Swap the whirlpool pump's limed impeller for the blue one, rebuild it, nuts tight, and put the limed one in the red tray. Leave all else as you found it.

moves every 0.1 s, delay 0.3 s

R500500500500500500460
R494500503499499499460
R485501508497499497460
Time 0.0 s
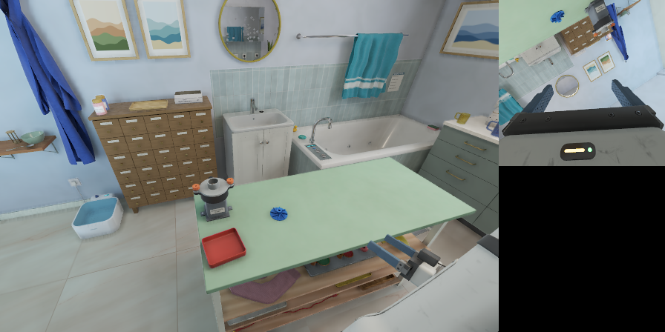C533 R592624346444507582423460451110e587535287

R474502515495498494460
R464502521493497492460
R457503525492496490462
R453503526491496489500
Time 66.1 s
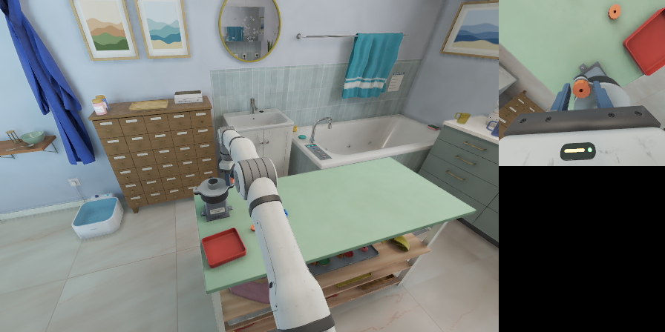C533 R480650446500600499464499407042e505578358

R500499500500511500500
R500499500
R500500500500500500500
hold
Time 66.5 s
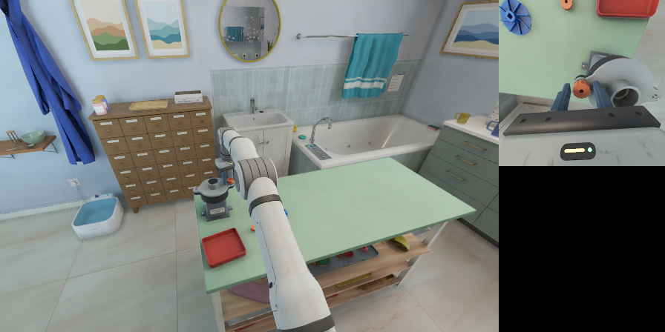C533 R480650446500600499413500451042e505577357

R500499500500500500460
R500500500500500500460
R500500500500500500460
R500499500500500500463
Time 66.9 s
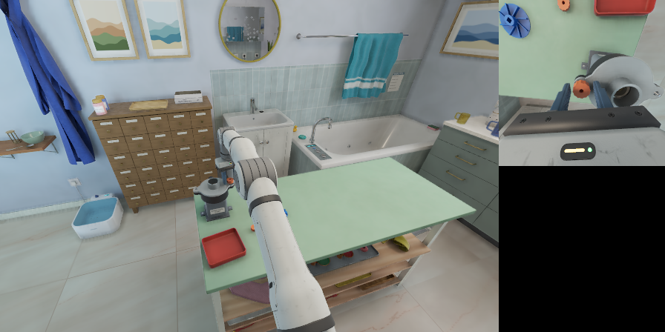C533 R480650446500600499412500452042e505578357

R500499499
hold
R500499499500496500500
R500499499500476500500
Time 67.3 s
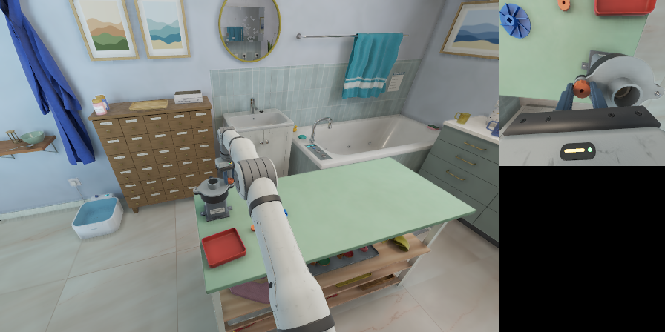C533 R480650446501600499412500452029e505578357

R500499499500456500500
R500499499500447500500
R500499499500445501500
R500499499500444501500
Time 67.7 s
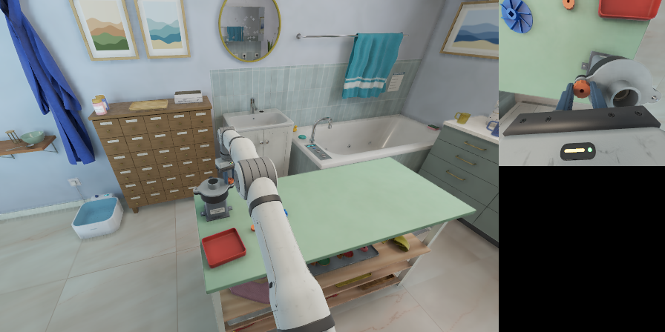C533 R480650446501600499420500440029e505578357

R499499499500444501500
R499499499499445501500
R499499499499445501500
R499499499499444501500
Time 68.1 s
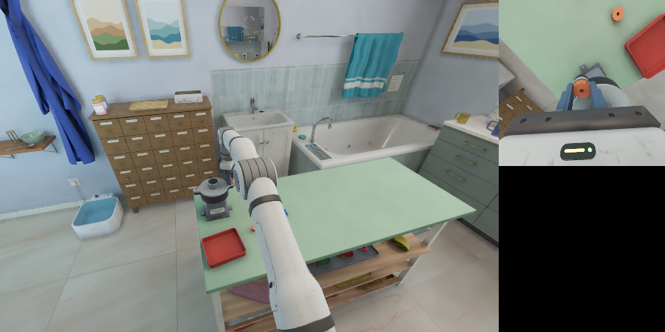C533 R480650446501600500489500401029e505578357

R500499499499444501500
R500499498499445501500
R500499498499445500500
R500499498499445500500
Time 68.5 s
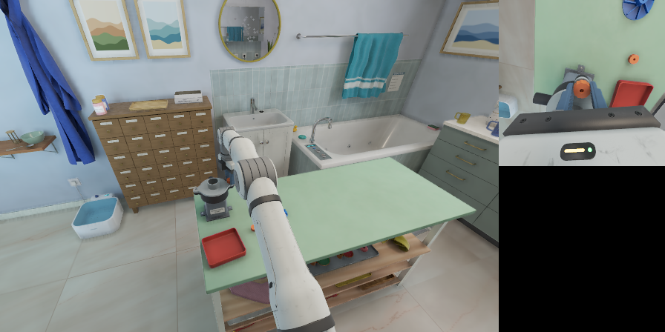C533 R480650446501600500567499426029e505578357

R500499498499445500500
R500499498499445500500
R500499498499444500500
R500499498499444500500
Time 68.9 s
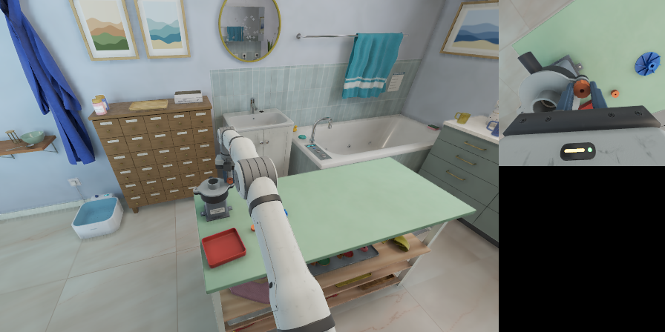C533 R480650446501600500600499510029e505577357

R500499498499445500500
R500499498499445500500
R501499499499445500500
R501499499499445500500
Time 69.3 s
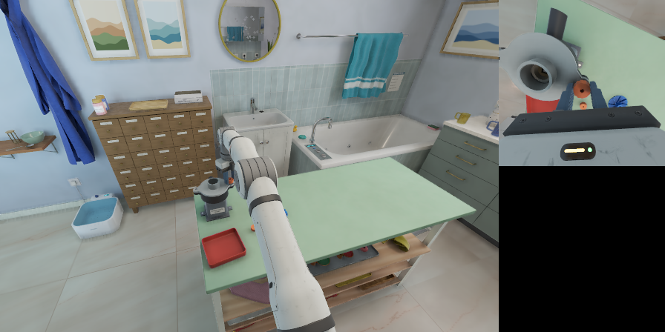C533 R480650446500600500559500581029e505577357

R501499499499445500500
R501499499500444499500
R501499499500444499500
R501499499499445500500
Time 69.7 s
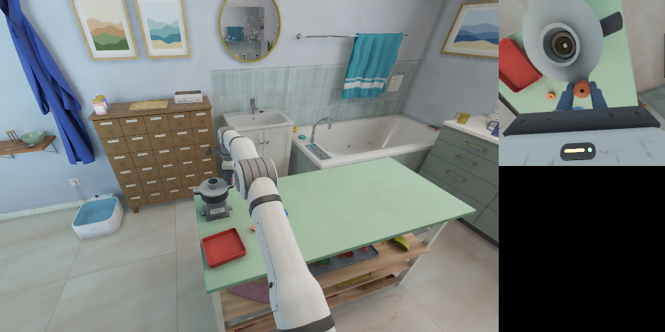C533 R480650446500600500491500600029e505577357

R500499499500445500500
R500499499500445500500
R500499499500448500500
R500499499500468500500
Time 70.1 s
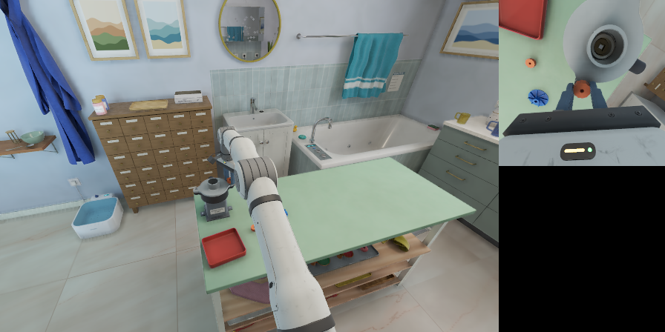C533 R480650446500600499420500560029e505578357

R500499499500489500500
R500499499500498500500
hold
R500499499500500500513
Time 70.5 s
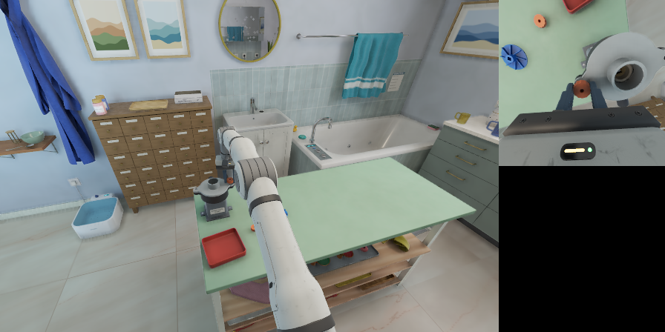C533 R480650446500600499400500495029e505578357

hold
hold
hold
R500500500500504500500
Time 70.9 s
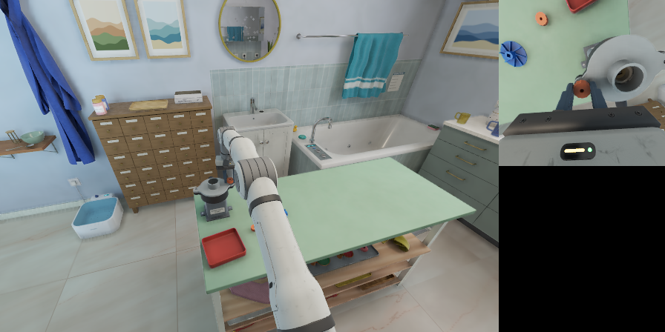C533 R480650446500600499400500493031e505577357

R500500500500524500500
R500500500500544500500
R500500500500553499500
R500499500500555499500
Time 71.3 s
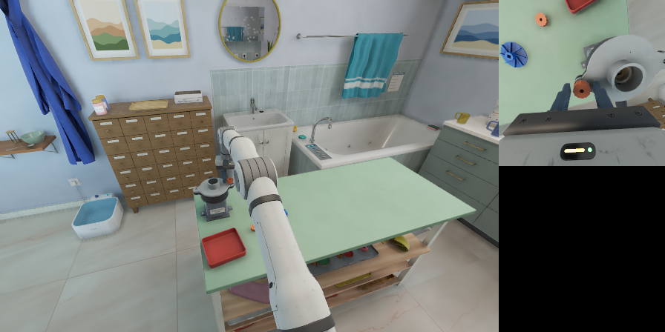C533 R480650446500600499400500500042e505577357

R500499500500555500500
R501500500500555500500
R501500500500555500500
R500500500500555500500
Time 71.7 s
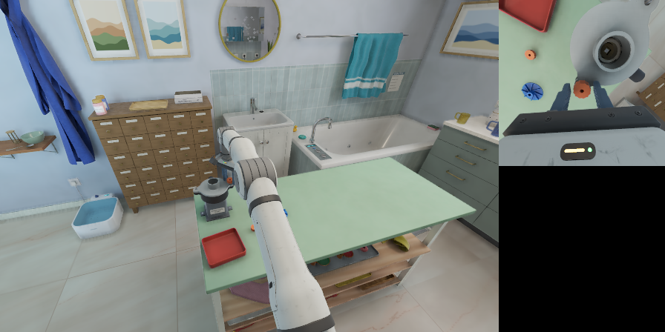C533 R480650446501600499423501564042e505578357

R500499499500556499500
R500499499500556499500
R499500500500555500500
R500500500500555500500
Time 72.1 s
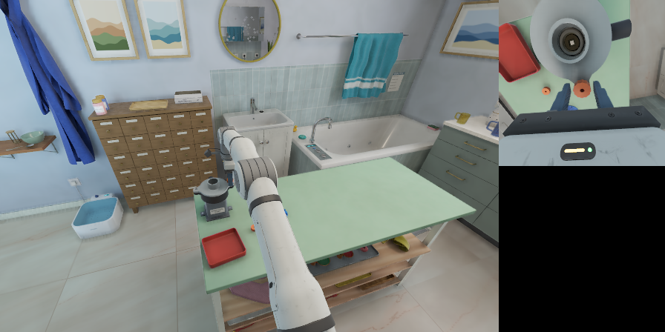C533 R480650446500600499495501600042e505578357

R501500500500555500500
R500499500500555500500
R500499500500555500500
R500500499500555500500
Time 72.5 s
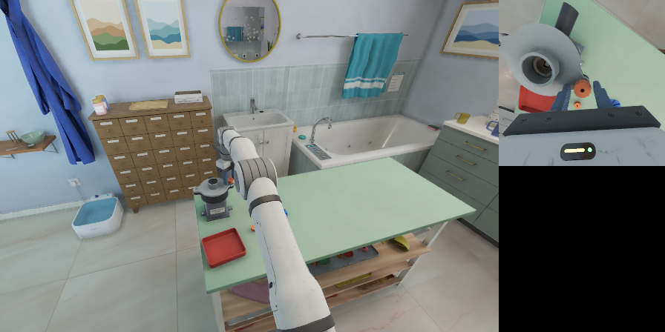C533 R480650446501600499571500570042e505578357

R500500499500555499500
R500499500500556499500
R500500500500556500500
R500500500500555500500
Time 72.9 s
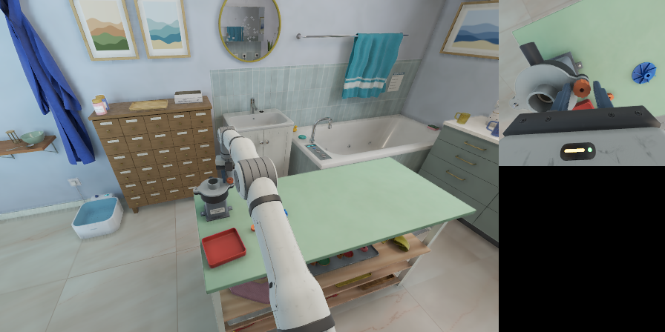C533 R480650446500600499600500495042e505577357

R500499500500555500500
R500500500500555500500
R501500499500555500500
R501500499500555499500
